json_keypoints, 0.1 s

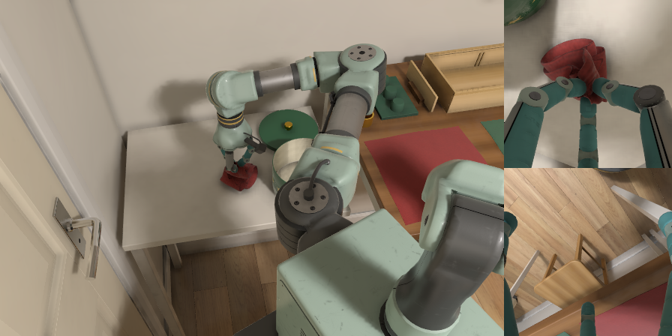R 379 59 154, 0 0 -100, 0 100 0, 142, tips 0 -82 147, 71 41 147, -71 41 147. L 95 588 75, 0 0 -100, -66 -75 0, 8, tips 0 14 146, 9 -5 146, -10 -5 146. Base. Camera -197 -73 884, 30 58 -75, 87 -50 -4
{"right": {"points": [378.9, 59.2, 274.0, 378.6, -22.1, 154.2, 378.7, 140.0, 153.9], "thumb": [0.0, -81.8, 146.7], "index": [70.7, 40.8, 146.7], "middle": [-70.7, 40.8, 146.7]}, "left": {"points": [94.9, 588.9, 195.3, 85.8, 578.1, 75.3, 104.2, 598.8, 75.2], "thumb": [0.0, 13.7, 145.8], "index": [9.4, -5.1, 145.7], "middle": [-9.7, -5.2, 146.2]}, "base": [0.0, 0.0, 0.000]}

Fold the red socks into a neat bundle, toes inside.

{"right": {"points": [378.7, 58.9, 274.1, 378.5, -22.3, 154.1, 378.6, 139.8, 154.0]}, "left": {"points": [78.3, 569.0, 192.7, 49.4, 535.9, 72.9, 107.1, 601.1, 72.6], "thumb": [0.0, 46.7, 145.8], "index": [40.4, -24.1, 145.7], "middle": [-40.8, -23.2, 145.2]}, "base": [0.1, -0.1, 0.000]}
